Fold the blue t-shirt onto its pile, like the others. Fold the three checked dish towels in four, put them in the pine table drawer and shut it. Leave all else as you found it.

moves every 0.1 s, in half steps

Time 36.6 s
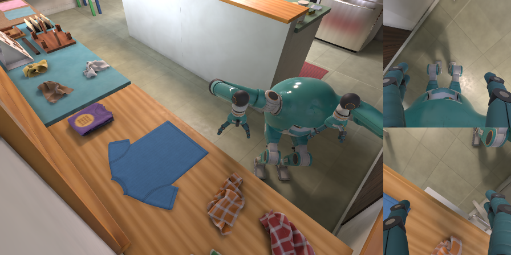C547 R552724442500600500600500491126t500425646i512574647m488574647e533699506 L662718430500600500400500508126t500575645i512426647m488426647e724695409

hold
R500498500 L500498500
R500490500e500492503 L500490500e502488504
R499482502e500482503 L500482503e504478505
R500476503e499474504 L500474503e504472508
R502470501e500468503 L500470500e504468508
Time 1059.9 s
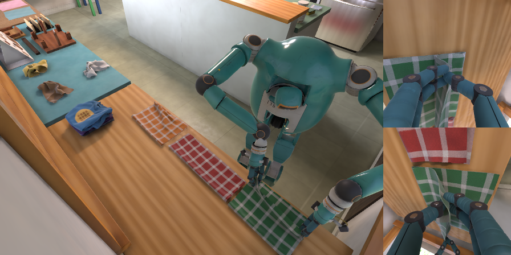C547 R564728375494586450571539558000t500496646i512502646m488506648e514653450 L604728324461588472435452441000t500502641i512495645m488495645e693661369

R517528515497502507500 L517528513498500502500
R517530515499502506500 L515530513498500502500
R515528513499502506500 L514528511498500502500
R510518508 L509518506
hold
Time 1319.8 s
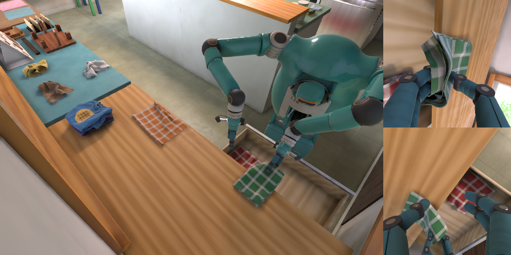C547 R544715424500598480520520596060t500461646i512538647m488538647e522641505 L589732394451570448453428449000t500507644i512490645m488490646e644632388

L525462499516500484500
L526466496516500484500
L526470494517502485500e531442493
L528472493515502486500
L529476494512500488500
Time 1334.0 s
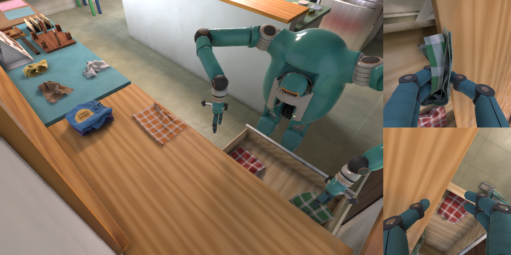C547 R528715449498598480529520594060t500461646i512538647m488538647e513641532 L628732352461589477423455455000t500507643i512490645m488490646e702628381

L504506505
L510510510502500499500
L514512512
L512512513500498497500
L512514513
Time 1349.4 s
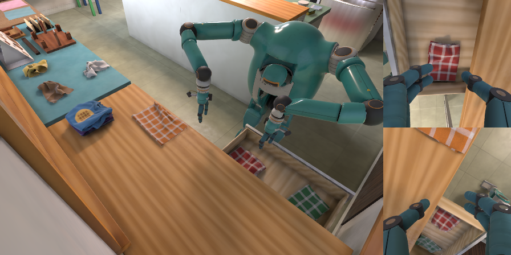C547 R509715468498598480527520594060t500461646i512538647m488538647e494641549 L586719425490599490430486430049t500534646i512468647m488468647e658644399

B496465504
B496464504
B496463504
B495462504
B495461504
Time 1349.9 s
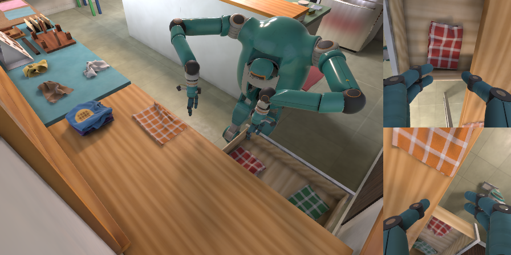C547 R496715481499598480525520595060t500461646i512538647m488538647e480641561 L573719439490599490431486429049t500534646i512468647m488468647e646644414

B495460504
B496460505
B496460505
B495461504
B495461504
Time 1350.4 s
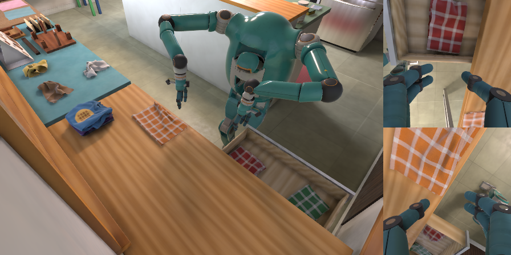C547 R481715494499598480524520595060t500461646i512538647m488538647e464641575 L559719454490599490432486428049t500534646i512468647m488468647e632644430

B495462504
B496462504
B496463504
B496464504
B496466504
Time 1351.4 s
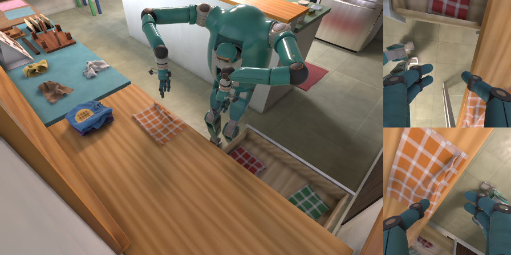C547 R457715516500598480521520596060t500461646i512538647m488538647e437641597 L536719478491599489434486426049t500534646i512468647m488468647e609644457

B497477502
B498480502
B498482502
B498485502
B498488501
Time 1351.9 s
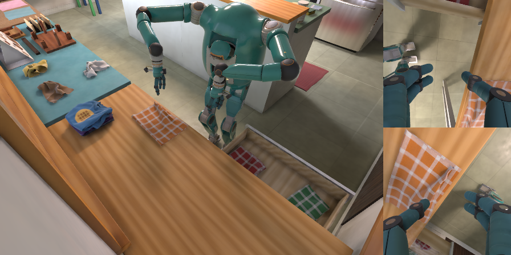C547 R449715523500598480520520596060t500461646i512538647m488538647e429641603 L529719485491599489435486425049t500534646i512468647m488468647e602644464

B499491501
B500493501
hold
B500499500
hold
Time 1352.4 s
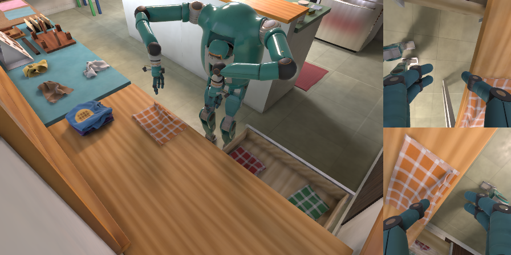C547 R448715524500598480520520596060t500461646i512538647m488538647e426641605 L527719486491599489435486425049t500534646i512468647m488468647e600644466

hold
hold
hold
R490496487500508500500t500501500i500499500m500499500 L463492485498502501500t500499500m500501500
R480498477504516500500 L430492472500506500500i500501500
R475508473506520499500t500506499i500495499m500495499 L417498470502506499500t500495499i500504499m500504499
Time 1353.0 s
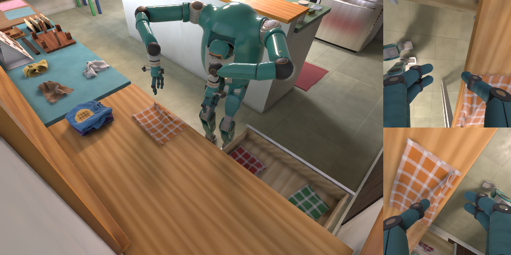C547 R446714521499598481526519595059t500461646i512537647m488537647e427641602 L520718483490599489433486427048t500533646i512468647m488468647e594645467

R475516473505520497500t500503500i500497500m500497500 L420506471502506499500t500497500i500503500m500503500
R479514476505520497500t500509499i500493499m500493499 L425506472501506497500t500493499i500506499m500506499
R481514476505520497500t500501500i500499500m500498500 L429508475499508498500t500499500i500502500m500502500
R480516477506520499500 L433508477500508500500t500495499i500505499m500504499
R478518478506520499500t500499500i500500501m500500501 L436510478500506500500t500501500i500500501m500500501
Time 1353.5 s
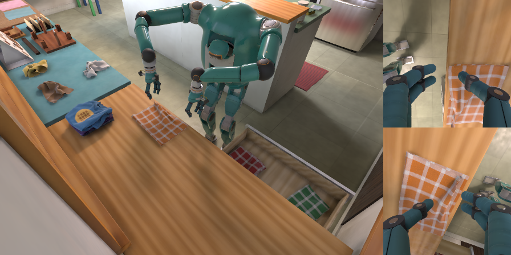C547 R440719515498599487544513589048t500467645i512532646m488532647e428645594 L500720476492599492429488431037t500528645i512473646m488473646e577648471

R478520478506520499500m500499500 L437512479502502499500t500497500i500503500m500503500
R478520478504520500500i500500501m500499500 L438514481502500499500t500500501i500501500m500501500
R478522478504520500500t500506499i500496499m500495499 L438516481502500499500t500494499i500505499m500505499
R478522478504520500500t500503501i500497500m500498500 L439518483t500499500i500502500m500502500
R482524481504520500500t500507499i500493499m500494499 L441520484499500498500t500495499i500505499m500505499
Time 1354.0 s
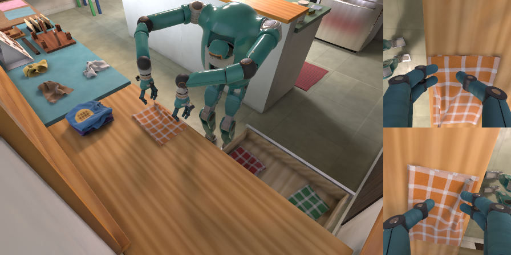C547 R434724510498600492558508581044t500470645i512531647m488530646e432649586 L485724471494600494428491432030t500524645i512477646m488476646e559652480

R483524482504520500500t500501500i500498500m500499500 L449520484501500497500t500500501i500501501m500501501
R485524486504520500500 L462520487t500494499i500504499m500504499
R489524490504520500500 L475520489500500500500t500501501i500499501m500499501
R496522493504512500500 L486520492500500500500
R497522495 L492522495
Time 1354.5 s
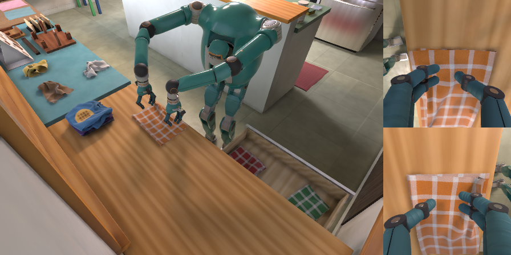C547 R430731506497600497572504569039t500472645i512528646m488528646e435653579 L474730468496600496427494432026t500522645i512479647m488478647e546657491

R496522498502500499500 L495522496500500500500
R498522497 L495520496
R498520497501500497500 L495520496
R499520498 L496522498501500497500
R500520500502500499500 L499522498
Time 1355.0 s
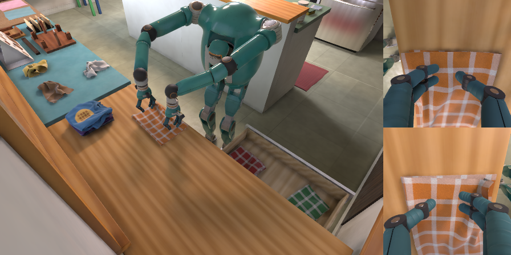C547 R429736505499600498573502569039t500472645i512528646m488528646e437657577 L473736467496600497427495432028t500523646i512478647m488478647e541660498

R498520501502500499500 L498518501
R499512498 L501512497
hold
hold
hold
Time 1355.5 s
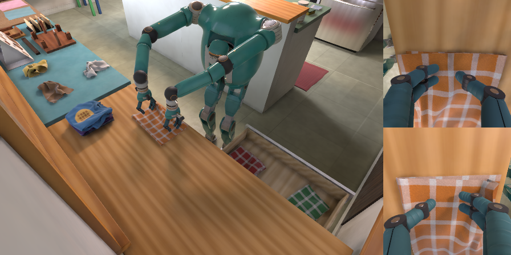C547 R429739505500600499573501569039t500472645i512528646m488528646e438658576 L473739467497600497427495432028t500523646i512478647m488478647e539662502

hold
hold
L500502500
hold
L501502502
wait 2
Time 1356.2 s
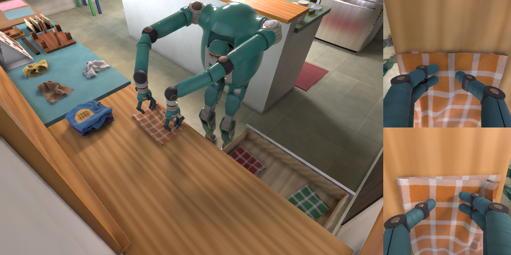C547 R429739505500600499573501569039t500472645i512528646m488528646e438658576 L473739467497600496427495432028t500523646i512478647m488478647e539662501

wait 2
R500502500 L500502500
L500504500
R500504500 L498504501
L498502501
R501504502 L500502500
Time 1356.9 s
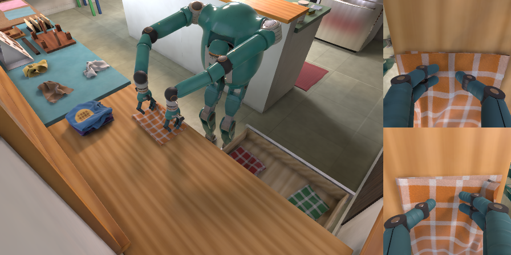C547 R429740505500600499573501569039t500472645i512528646m488528646e438659576 L473740467497600497427496432028t500523646i512478647m488478647e538663503

L501504497
R500502500
R499502498 L498502501
R500502500 L498504501
R502504503 L501504502
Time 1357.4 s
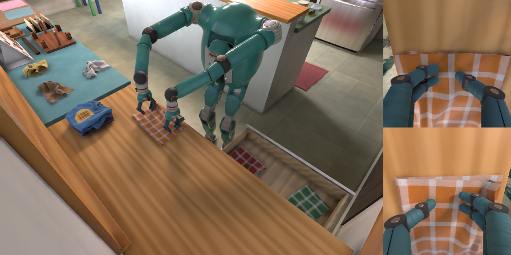C547 R429740505500600499573501569039t500472645i512528646m488528646e438659576 L473741467497600497427495432028t500523646i512478647m488478647e537663506

R506504506 L508504505
R510502508 L511504510
R510502508 L514504508
R509502511 L511504510
R507504512 L512506512
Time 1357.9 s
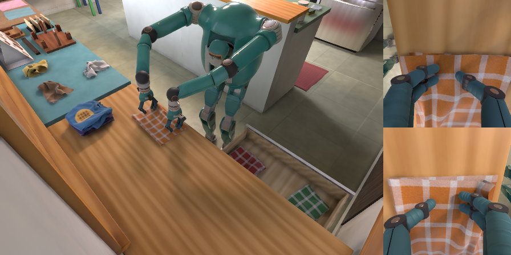C547 R432741507499600499573501569039t500472645i512528646m488528646e437659578 L475742469497600496427495432028t500523646i512478647m488478647e544663496

R509504511 L512504512
R510502508 L512504509
R510502508 L512504509
R509502511 L511506510i500499500
R509504511 L511506510
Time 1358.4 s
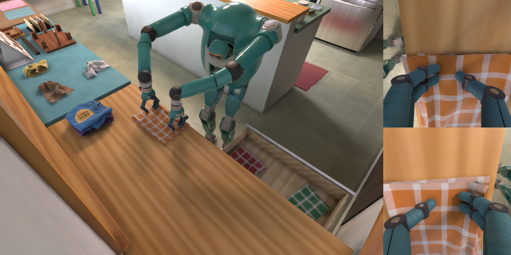C547 R434742510499600499573501569039t500472645i512528646m488528646e435659581 L478743472497600496427495432026t500523646i512480646m488479646e549663490

R510502508 L512504512m500499500
R510502508 L513504511i500497501
R510502508 L512504509m500497501
R511502510 L512504509i500496501
R509502511 L512504509
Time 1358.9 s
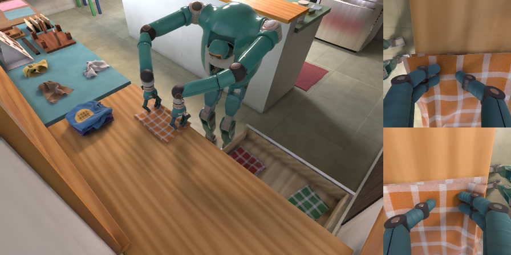C547 R437742512499600499573501569039t500472645i512527646m488528646e434659583 L481743474497600496427495432026t500523646i512480646m488479646e553663487

R509502511 L513504511i500496501m500497501
R509502511 L512504512i500496501
R511502510i500502501 L512504509i500496501m500496501
R510502508 L512504509i500495501
R507502508 L510504508m500496501
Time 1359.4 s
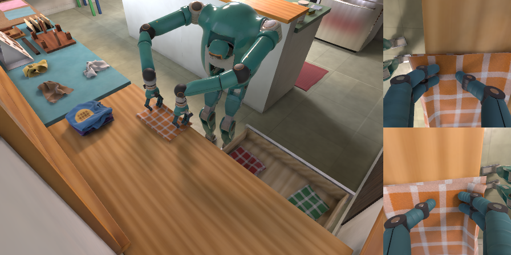C547 R439742515500600499573501569039t500472645i512527646m488528646e433658585 L484742477497600496427495432027t500523646i512478646m488479646e557662484

Ri500503501
hold
Ri500504501 Li500496502
Rm500501501 Lm500496501
Li500497502
hold
Ri500504501
Lm500498501
hold
Ri500504501 L500504500i500496501
R501502502
R505502504m500501500 L502502499
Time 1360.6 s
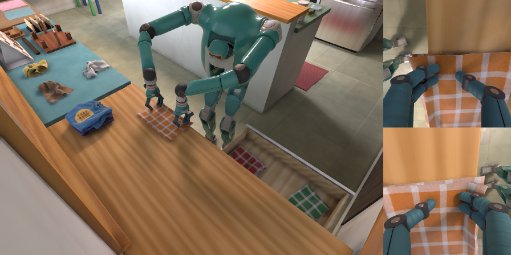C547 R440742516500600499573501569039t500472645i512528647m488528647e433658585 L485742478497600496427495432028t500523646i512478647m488477647e557662484

R507502508 Lm500499500
R507502508
R507502508 L501502502
R507502508
R507502508 L500504500
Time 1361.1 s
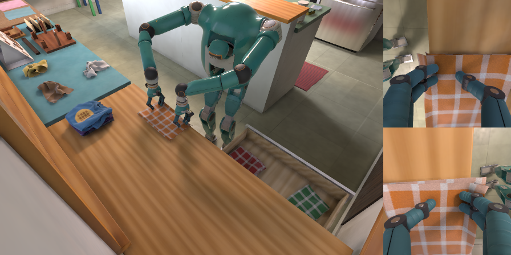C547 R442742518500600499573501569040t500472645i512529647m488528647e432658587 L485742478497600496427495432029t500523646i512477647m488477647e557662483

R509502507 L500504500i500498501m500501500
R507502508i500502501m500499500 L501504502
R507502508
R506502506 Lm500501500
R504504502
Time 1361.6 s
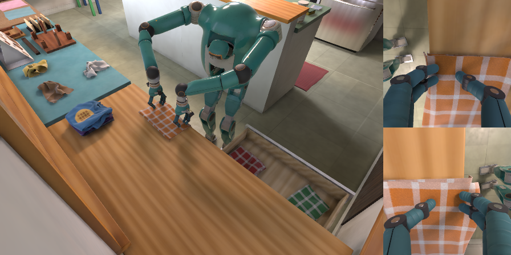C547 R444742519500600499573501569040t500472645i512529647m488528647e432657588 L485742478497600496427495432028t500523646i512478647m488478647e558662483

hold
R500502500
Ri500502501
Ri500502500
hold
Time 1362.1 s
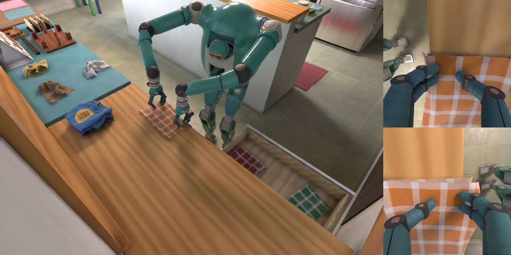C547 R444742520500600499573501569039t500472645i512528647m488528647e432658588 L485742478497600496427495432028t500523646i512478647m488478647e558662483

Ri500501500
Li500498500
hold
hold
R499464498500496500500m500501499 L501466502499502503500t500501500i500496501m500499500
R497432499502492499500 L502434503499508505500t500502500i500495501m500498500
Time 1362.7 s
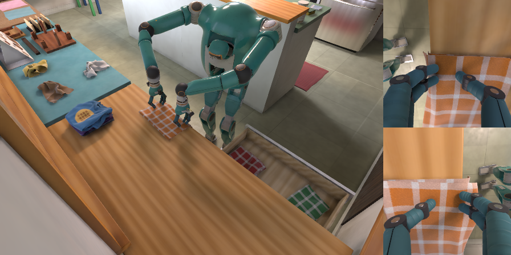C547 R444740520500600500572500570040t500472645i512529647m488528647e431656589 L485740478497600496427495432029t500523646i512477647m488478647e558661482

R496440498501488502500i500499500m500501500 L501438506494518506500i500498500
R497476499501486502500 L504472511490526503500t500502500m500498500
R496492498500486500500 L503488512489528502500
R492490495498486501500m500499500 L499486514489530502500t500502500m500498500
R492492495499486503500 L502488520488530503500t500501500m500499500
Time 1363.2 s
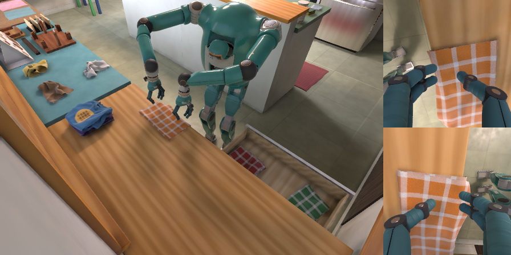C547 R443731519499600499563501578040t500472645i512528647m488529647e430651589 L485730481491599489414487451034t500526646i512475647m488475647e562654478

R492492495499486503500 L503490521488530503500t500502500i500499500m500498500
R495494496500486500500 L503492524489528502500t500501500m500499500
R492496495500486500500 L503492524489528502500t500502500i500498500m500498500
R492496495499486503500 L504494526489530504500t500501500m500499500
R494496494499486503500 L502494527489530504500t500502500i500498500m500498500
